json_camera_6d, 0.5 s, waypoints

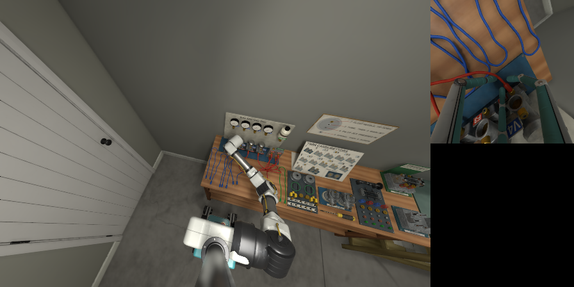R 121 59 1280, -9 25 96, -14 -96 24, 25, tips 0 -21 200, 16 10 200, -16 9 200. Base. Camera 1184, 0 -51 -86
{"arm": {"position": [0.121, 0.059, 1.280], "rotation": [-0.986, 0.117, -0.118, -0.142, -0.961, 0.235], "gripper": 0.025, "thumb": [0.000, -0.021, 0.200], "index": [0.016, 0.010, 0.200], "middle": [-0.016, 0.009, 0.200]}, "base": [0.000, 0.000, 0.000]}

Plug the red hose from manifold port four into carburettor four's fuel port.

{"arm": {"position": [0.118, 0.074, 1.225], "rotation": [-0.980, 0.155, -0.127, -0.182, -0.954, 0.238], "gripper": 0.024, "thumb": [0.000, -0.019, 0.200], "index": [0.016, 0.010, 0.200], "middle": [-0.016, 0.009, 0.200]}, "base": [0.000, 0.000, 0.000]}
